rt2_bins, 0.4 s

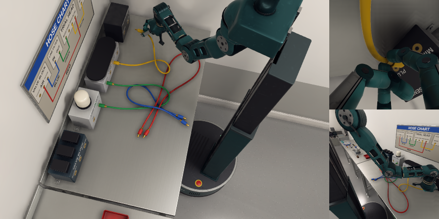R 563 -214 70, 62 6 -78, 74 29 61, 20, tips 0 30 106, 11 7 150, -10 6 149. Base. Camera 5 755 1440, 16 -40 -90, -88 -47 5

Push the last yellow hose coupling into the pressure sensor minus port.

0 141 140 117 125 139 134 247 128 128 128 128 128 128 128 128 128 128 128 128
